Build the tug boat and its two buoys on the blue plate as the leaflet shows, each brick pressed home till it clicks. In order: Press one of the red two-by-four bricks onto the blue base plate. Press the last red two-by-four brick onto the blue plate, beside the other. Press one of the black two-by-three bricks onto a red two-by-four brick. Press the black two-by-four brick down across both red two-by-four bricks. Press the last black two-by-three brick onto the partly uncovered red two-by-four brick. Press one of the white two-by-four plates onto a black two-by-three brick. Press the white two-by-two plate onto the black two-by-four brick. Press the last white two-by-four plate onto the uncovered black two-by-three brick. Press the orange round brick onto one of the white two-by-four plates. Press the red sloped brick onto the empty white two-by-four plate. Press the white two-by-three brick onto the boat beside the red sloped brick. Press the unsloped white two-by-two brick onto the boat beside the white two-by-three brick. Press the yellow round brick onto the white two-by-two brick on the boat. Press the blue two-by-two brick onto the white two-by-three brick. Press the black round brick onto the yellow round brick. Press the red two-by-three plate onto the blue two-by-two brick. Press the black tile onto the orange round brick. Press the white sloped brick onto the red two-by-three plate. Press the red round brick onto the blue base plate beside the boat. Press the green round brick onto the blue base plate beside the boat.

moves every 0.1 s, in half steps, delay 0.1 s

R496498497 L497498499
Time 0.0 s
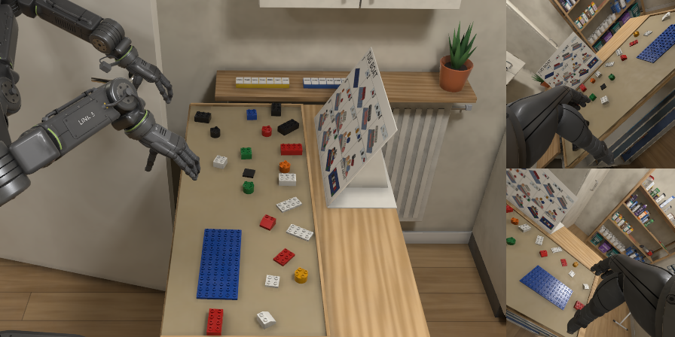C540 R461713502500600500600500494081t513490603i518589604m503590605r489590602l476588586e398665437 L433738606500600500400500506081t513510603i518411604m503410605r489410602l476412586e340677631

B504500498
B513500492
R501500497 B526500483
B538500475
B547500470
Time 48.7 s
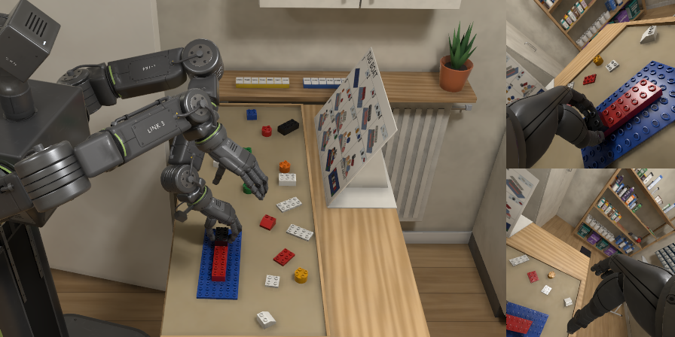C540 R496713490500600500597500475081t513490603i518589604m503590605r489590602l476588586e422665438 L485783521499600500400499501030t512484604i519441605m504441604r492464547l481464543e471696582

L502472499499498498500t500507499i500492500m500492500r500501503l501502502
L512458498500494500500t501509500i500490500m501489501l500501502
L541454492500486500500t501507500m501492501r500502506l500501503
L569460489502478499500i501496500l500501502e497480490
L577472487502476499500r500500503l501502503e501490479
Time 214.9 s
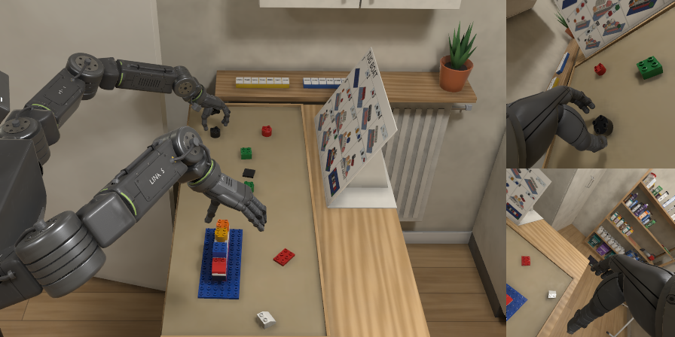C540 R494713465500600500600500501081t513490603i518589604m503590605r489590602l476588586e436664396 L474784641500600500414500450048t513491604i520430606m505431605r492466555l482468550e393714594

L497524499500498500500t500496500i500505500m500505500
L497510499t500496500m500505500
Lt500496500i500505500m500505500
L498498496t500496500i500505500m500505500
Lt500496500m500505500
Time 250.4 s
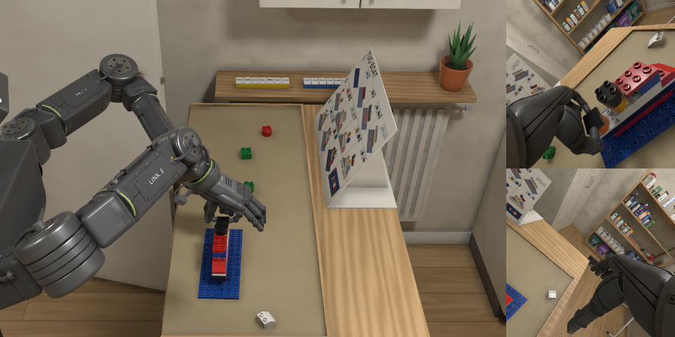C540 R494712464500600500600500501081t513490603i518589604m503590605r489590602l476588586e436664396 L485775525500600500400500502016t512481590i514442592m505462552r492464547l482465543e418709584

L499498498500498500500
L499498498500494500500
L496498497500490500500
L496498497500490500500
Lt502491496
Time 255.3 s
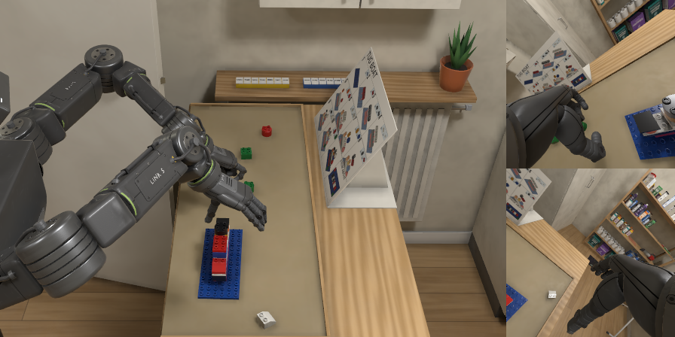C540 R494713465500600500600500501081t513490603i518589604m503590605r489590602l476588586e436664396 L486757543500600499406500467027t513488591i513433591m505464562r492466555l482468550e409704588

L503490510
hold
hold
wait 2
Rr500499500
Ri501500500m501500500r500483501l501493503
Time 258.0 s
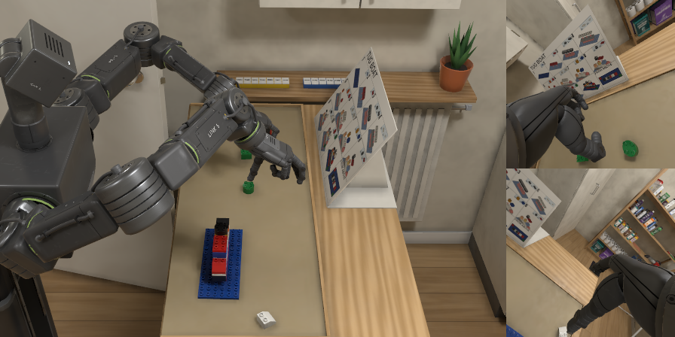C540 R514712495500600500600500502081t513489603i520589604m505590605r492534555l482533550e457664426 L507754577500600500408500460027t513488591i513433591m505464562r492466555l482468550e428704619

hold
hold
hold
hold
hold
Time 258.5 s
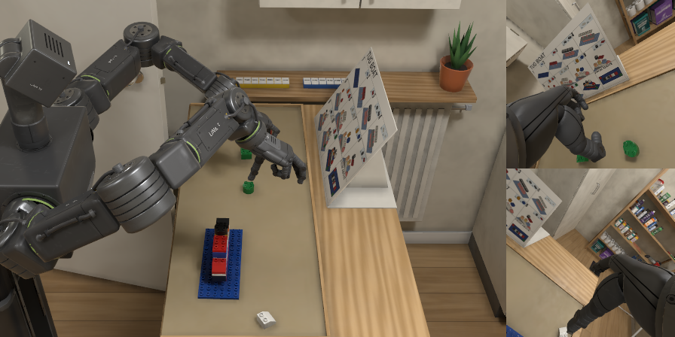C540 R515713496500600500600500502081t513489603i520589604m505590605r492534555l482533550e457664427 L507755578500600500408500460027t513488591i513433591m505464562r492466555l482468550e428704619

hold
hold
R497500495500494500500t500503501i500495501m500497500
R496502488500486500500t500508501i500489501m500492500
R495514482500474500500t500512501i500486501m500488500
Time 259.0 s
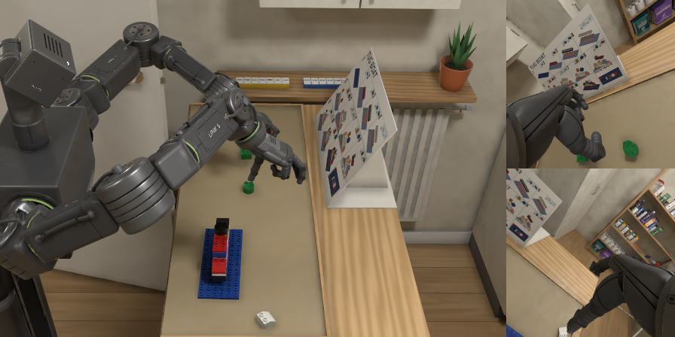C540 R515713496500600500600500503081t513491604i520586605m505588605r492534555l482533550e457664427 L507755578500600500408500460027t513488591i513433591m505464562r492466555l482468550e428704619

R495530478500464500500t500512500i500488500m500488500
R494542476500456500500t500511500i500496500m500489500
R496550475502452499500t500505500i500496500m500495500
R496552475502452499500t500503500i501500500m500499500
R495552473502452499500t500507500i500496500m500499500l500500499e505546448
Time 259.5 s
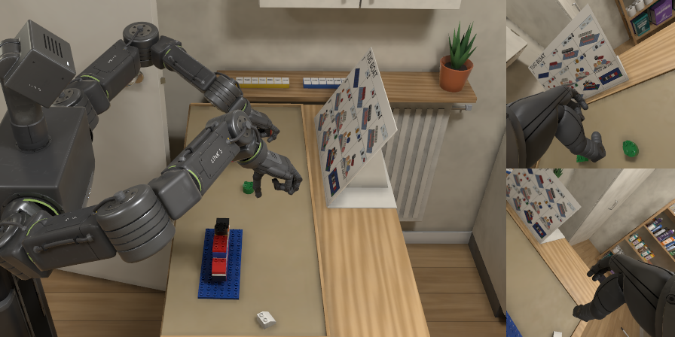C540 R514720492500600500596500530054t513506605i520572606m505573605r492534555l482533550e458670418 L507755578500600500408500460027t513488591i513433591m505464562r492466555l482468550e428704619

R495552473500452500500t500502500i500499500m500498500
R495552473500450500500t500505500i500497500m500496500
R495552473500450500500t500498500i500501500m500499500
R495554473501452502500
R495554473501452502500i500501500
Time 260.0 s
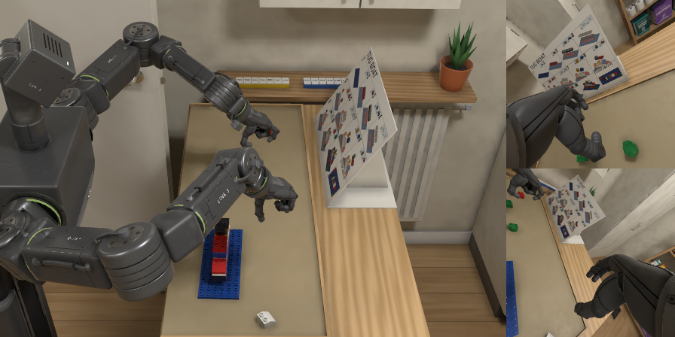C540 R514730487500600500580500560048t513510605i520570606m505570605r492534555l482533550e459680407 L507755578500600500408500460027t513488591i513433591m505464562r492466555l482468550e428704619

R495554473500452500500
R496552475502450499500
R496552475502450499500
R496552475502450499500e505554484
R493554474500452500500e505550488
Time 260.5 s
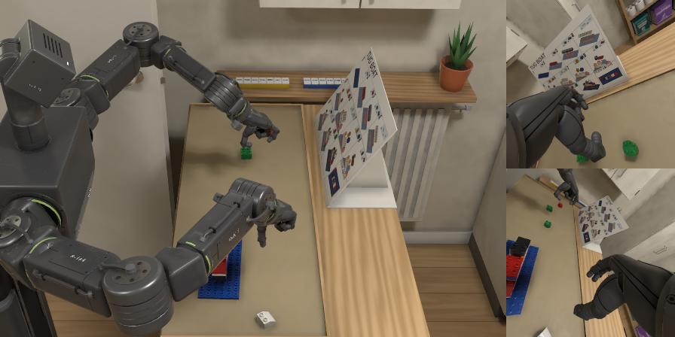C540 R513741482500600500555500584050t513508605i520571606m505571605r492534555l482533550e459692401 L507755578500600500408500460027t513488591i513433591m505464562r492466555l482468550e428704619

R495554473500452500500e504548491
R494552476500452500500
R496552475500450500500
R496552475500450500500
R496554475500450500500
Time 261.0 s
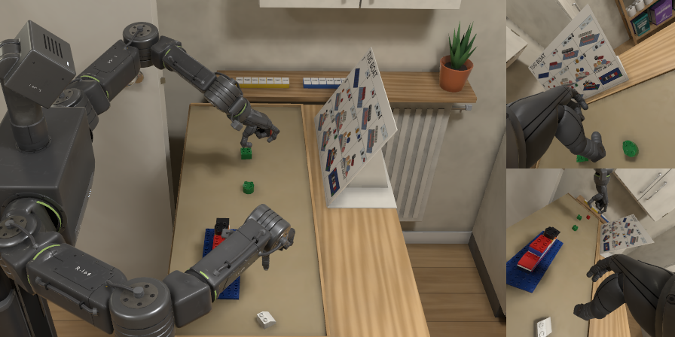C540 R513752477500600500523500597050t513508605i520571606m505571605r492534555l482533550e460702399 L507755578500600500408500460027t513488591i513433591m505464562r492466555l482468550e428704619

R494554476500450500500
R494552476500452500500
R494552476500452500500
R496552475500452500500
R496554475500450500500e516532526
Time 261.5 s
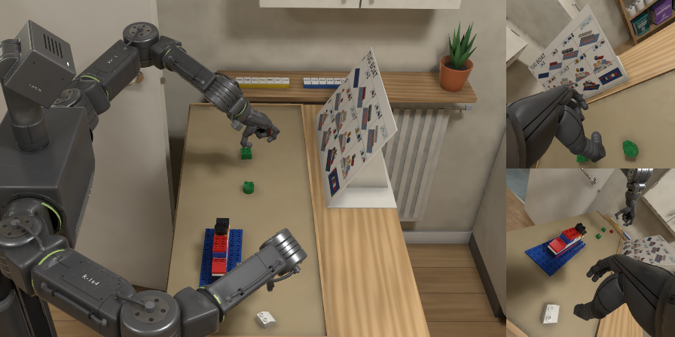C540 R512763472499600500489500599050t513508605i520571606m505571605r492534555l482533550e462712400 L507755578500600500408500460027t513488591i513433591m505464562r492466555l482468550e428704619

R496556475500450500500e514530527
R494558476499450498500e519528533
R495558478499454498500e516522532
R495558482499460498500e517516534
R497552486500472500500e516514530
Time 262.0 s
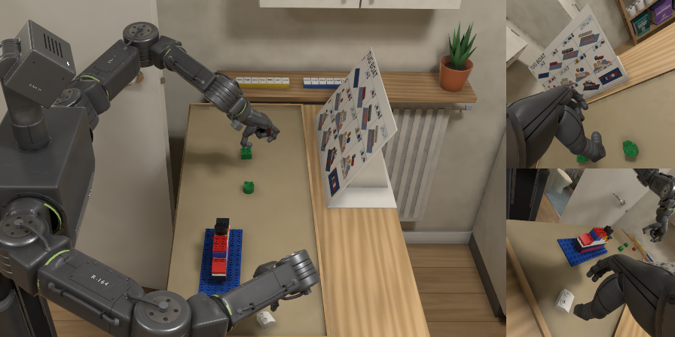C540 R512775468500600500456500590050t513508605i520571606m505571605r492534555l482533550e465718405 L507755578500600500408500460027t513488591i513433591m505464562r492466555l482468550e428704619

R496546493500482500500
R497530495
hold
hold
R497500499
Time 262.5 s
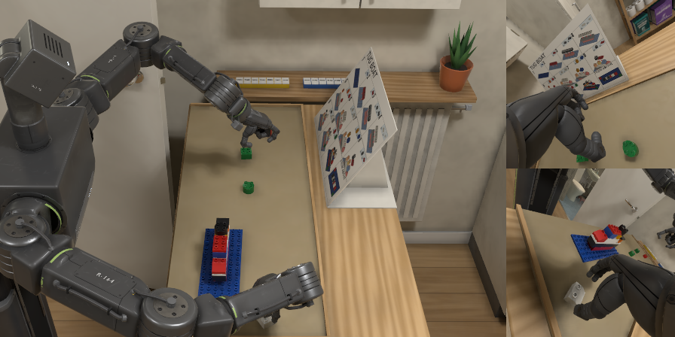C540 R512782466500600500447500585050t513508605i520571606m505571605r492534555l482533550e467720409 L507755578500600500408500460027t513488591i513433591m505464562r492466555l482468550e428704619

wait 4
R496498497
hold
hold
hold
R497498499
hold
hold
R496522497t500505500i500495500m500495500
R495544494
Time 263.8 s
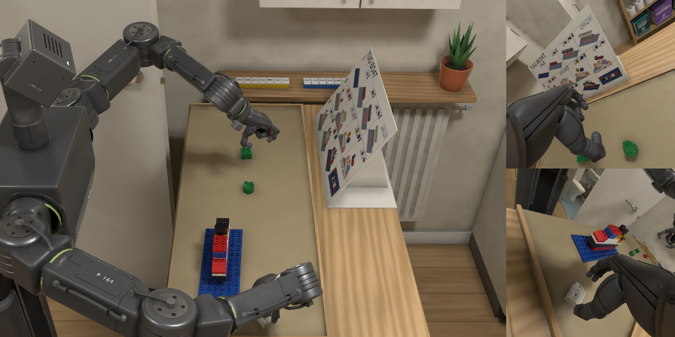C540 R511782466500600500447500585050t513508605i520571606m505571605r492534555l482533550e467720409 L507755578500600500408500460027t513488591i513433591m505464562r492466555l482468550e428704619

R495548494m500495500
R495534496t500504500i500495500m500495500
R497516499t500504500i500495500m500495500
Rt500504500i500494500m500495500
Rt500504500i500494500m500495500
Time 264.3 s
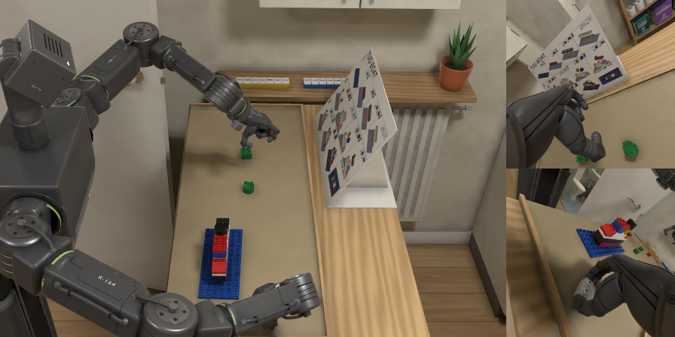C540 R511790466499600500447500585036t513515605i520563606m505563605r492534555l482533550e466724409 L507755578500600500408500460027t513488591i513433591m505464562r492466555l482468550e428704619

Rt500504500i500494500m500495500
Rt500501500i500494500m500495500
R497496499t500503499i500498499m500499499
R496488502500506500500t500510498i499496499m500497499r500500499
R492478506500514500500t501517496i499494498m500495498r500500497l501500498
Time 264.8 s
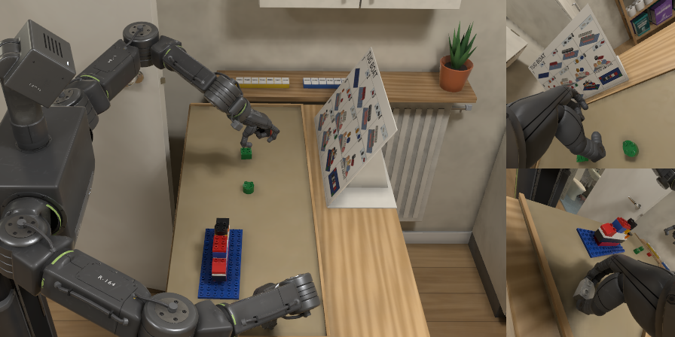C540 R511790466500600500447500585029t513516605i520557606m505558606r492534555l482533550e466724410 L507755578500600500408500460027t513488591i513433591m505464562r492466555l482468550e428704619

R487470514500526500500t501517496i499493498m500494498
R482468518500536500500i499491498m499492498e485476467
R478470523500544500500t502515497r500500498l501500498e484472465
R477470525502548499500r500500498
R478470527502550499500r500500498l500500498
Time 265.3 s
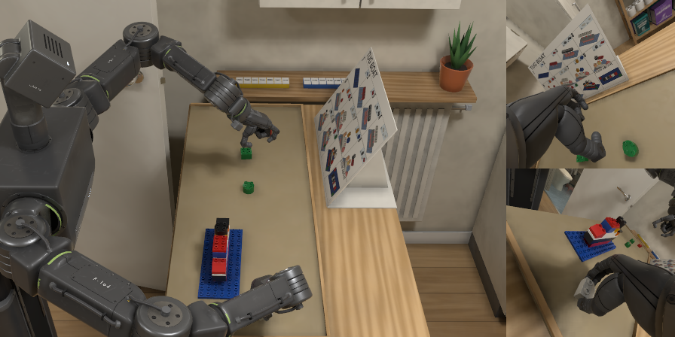C540 R509785469500600499463500593027t512518604i520557606m505558606r492533552l482533547e464721404 L507755578500600500408500460027t513488591i513433591m505464562r492466555l482468550e428704619

R476468528502550499500
R476468528502550499500t501516496m500493497r500500498l500500498
R475470526503550501500
R476468528503550501500
R476470528501550502500r500501499l500501499e494452492
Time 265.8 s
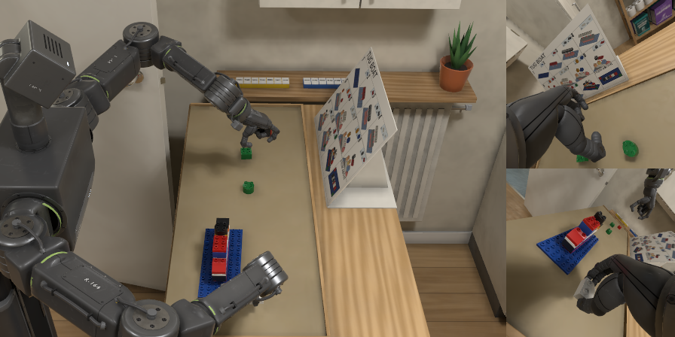C540 R505779474500600500497500600027t513518604i520557606m505557605r492533549l482533545e460714398 L507755578500600500408500460027t513488591i513433591m505464562r492466555l482468550e428704619

R476470528500550500500e497442499
R476470528500550500500e502440508
R476468528502550499500e500440509
R474468529503550501500r500501499l500501499e501440515
R474468529503550501500e504454516
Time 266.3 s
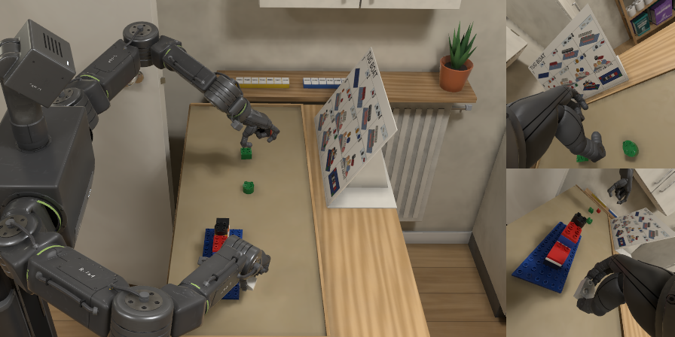C540 R500773480500600499532500595027t513518604i520557606m505557605r492534549l482534544e459703397 L507755578500600500408500460027t513488591i513433591m505464562r492466555l482468550e428704619

R474470529501550502500e506470515
R476468528500550500500e508484516
R478470527500550500500r499501499e511492517
R478468527500552500500e514492522
R479470529502552499500e517492529
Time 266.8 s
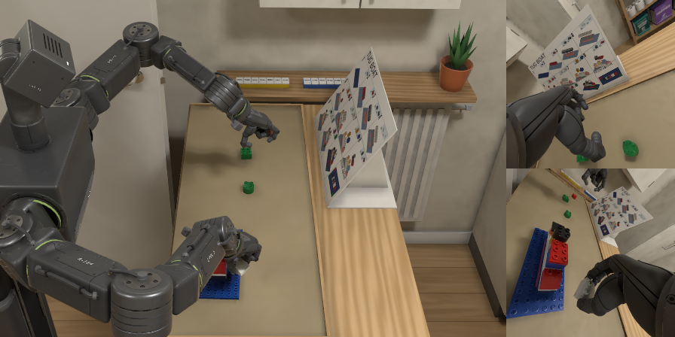C540 R496767486500600500562500578027t513518604i520557606m505557605r492535547l482535543e460697400 L507755578500600500408500460027t513488591i513433591m505464562r492466555l482468550e428704619

R477470530500552500500
R476470528500550500500
R476470528500550500500
R476474528500550500500
R476476528500550500500e524474564
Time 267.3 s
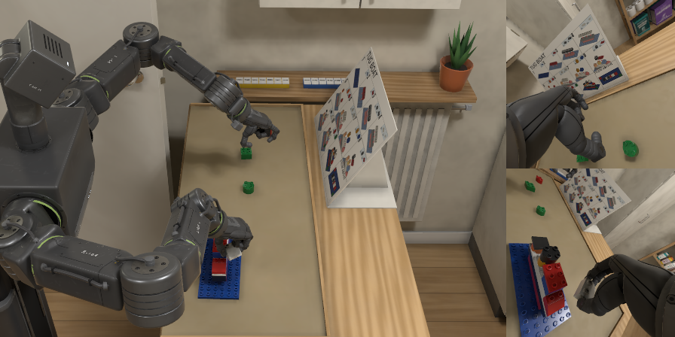C540 R492761492500600500586501551027t513518604i520557606m505557605r491536547l482535543e464695407 L507755578500600500408500460027t513488591i513433591m505464562r492466555l482468550e428704619

R476476528500550500500e519452576
R474480529500550500500e512434588
R474486529499550498500e507426596
R478496527499546498500e501434598
R481510521499540498500e499448590
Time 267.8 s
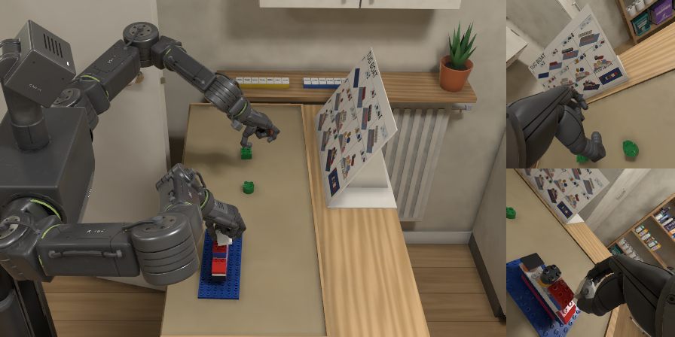C540 R487757498499600500598501518027t513518604i520557606m505557605r491536547l482535543e468685422 L507755578500600500408500460027t513488591i513433591m505464562r492466555l482468550e428704619

R487524514500528500500e499468572
R492532506500518500500e503490550
R496528500e504502529
hold
hold
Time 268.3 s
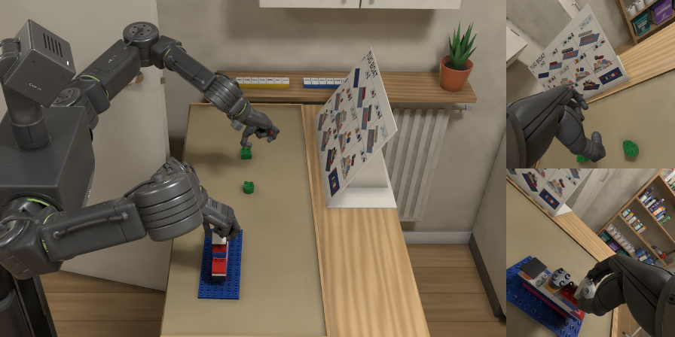C540 R485760501500600500600500499027t513518604i520557606m505557605r491536547l482535543e468679436 L507755578500600500408500460027t513488591i513433591m505464562r492466555l482468550e428704619

hold
hold
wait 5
R497506499
R500512500500502500500
R500514500
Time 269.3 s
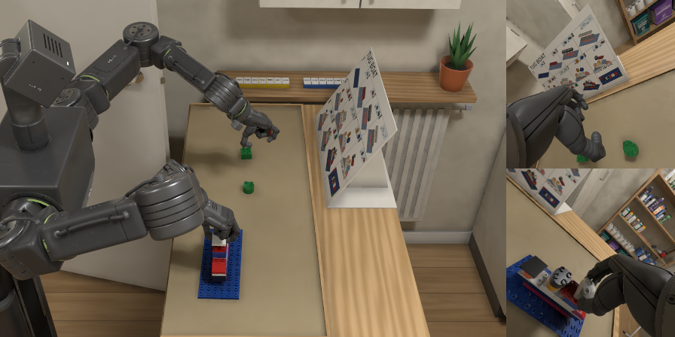C540 R485762501500600500600500498027t513518604i520557606m505557605r491536547l482535543e468679437 L507755578500600500408500460027t513488591i513433591m505464562r492466555l482468550e428704619

R499512498
R497510499
R496508497
R497508499
R499506498
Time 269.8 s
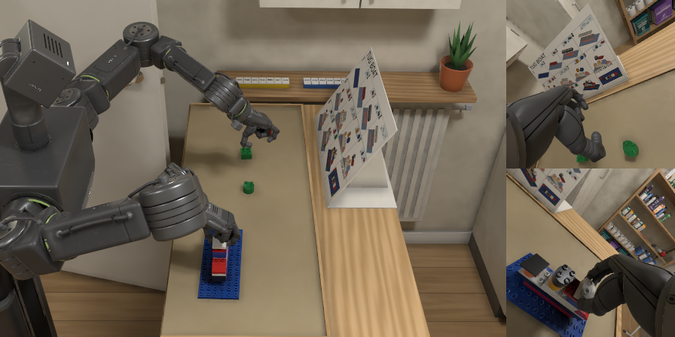C540 R485765501500600500600500497027t513518604i520557606m505557605r491536547l482535543e469681438 L507755578500600500408500460027t513488591i513433591m505464562r492466555l482468550e428704619

hold
R499504498
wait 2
R498506496t501525493i499487496m500490497
R498510496t503533487i498483494m500486494
R496514497t503534487i498483494
R497518499t503534486i497482494m499485494
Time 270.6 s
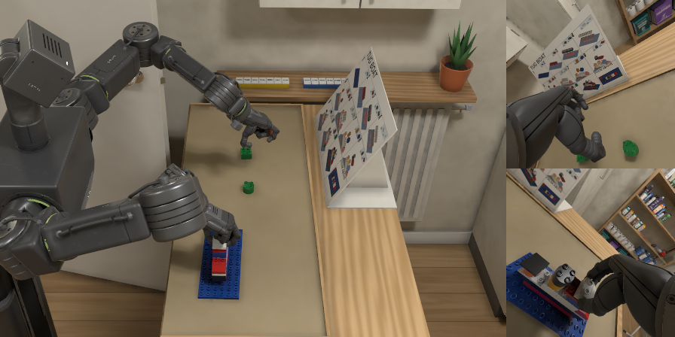C540 R485766501500600500600500497026t513518604i520556605m506557604r491536547l482535543e469682438 L507755578500600500408500460027t513488591i513433591m505464562r492466555l482468550e428704619

R499520498
R499518498
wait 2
R498516496
hold
R498516496
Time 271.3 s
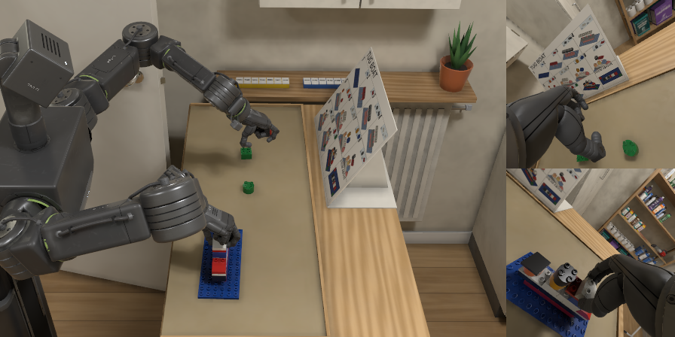C540 R485767502500600500600500497025t512519604i519557605m505557604r491536547l482535543e470683438 L507755578500600500408500460027t513488591i513433591m505464562r492466555l482468550e428704619

hold
Lt501501501i500499502m500500501
Lt501504506i501495508m499499510
Lt502511512i502487513m499491527
Lt500518511i505482510m499467539
Lt500518506i505488505m501450531
Lt499510501i505493500m501462515
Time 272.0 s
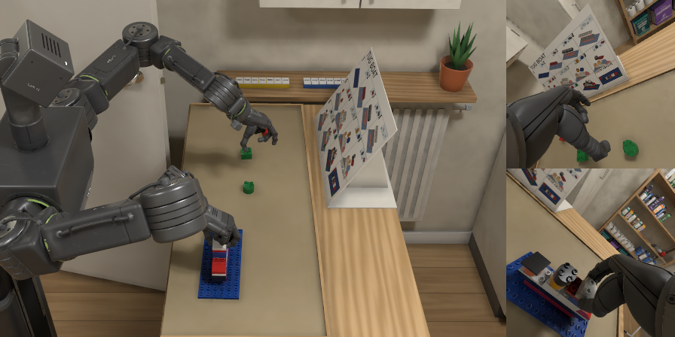C540 R485767502500600500600500497025t512519604i519557605m505557604r491536547l482535543e470683438 L507755578500600500408500460060t514503603i516415605m504446598r492466555l482468550e428704619

Lt499504500m501478502
Lt499502500m500490500
hold
hold
hold
hold
